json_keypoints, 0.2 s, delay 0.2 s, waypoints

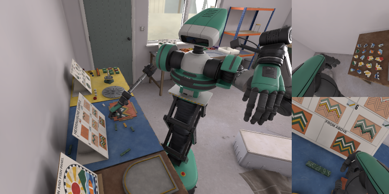R 344 -433 30, 14 16 -98, 77 -64 1, 11, tips 18 28 107, 17 65 108, 7 44 74, -10 40 66, -22 39 59. L 445 318 564, 0 0 -100, -98 -19 0, 96, tips 15 12 123, 21 -106 124, 4 -106 125, -13 -107 122, -28 -104 102. Base. Camera 942 268 837, -69 -48 -55, -58 81 3
{"right": {"points": [327.8, -452.0, 147.2, 332.4, -423.2, 29.8, 356.3, -443.0, 29.9], "thumb": [17.9, 28.3, 106.6], "index": [17.4, 64.8, 108.2], "middle": [6.7, 43.9, 73.6], "ring": [-10.2, 40.2, 65.9], "little": [-21.8, 39.1, 59.4]}, "left": {"points": [445.0, 318.3, 683.9, 387.9, 306.8, 564.0, 501.7, 329.3, 563.8], "thumb": [15.1, 12.0, 123.1], "index": [21.1, -105.7, 124.2], "middle": [4.0, -106.2, 125.3], "ring": [-12.5, -106.9, 121.5], "little": [-28.1, -104.4, 102.2]}, "base": [0.0, 0.0, 0.000]}

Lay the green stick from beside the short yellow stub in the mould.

{"right": {"points": [352.1, -433.9, 137.3, 357.1, -405.8, 19.7, 380.3, -425.2, 20.0], "thumb": [17.8, 29.1, 106.6], "index": [17.3, 64.6, 108.2], "middle": [6.6, 43.3, 72.9], "ring": [-10.2, 40.1, 65.9], "little": [-21.0, 39.9, 58.8]}, "left": {"points": [446.4, 317.8, 684.6, 388.7, 307.1, 564.9, 502.6, 329.2, 564.3]}}
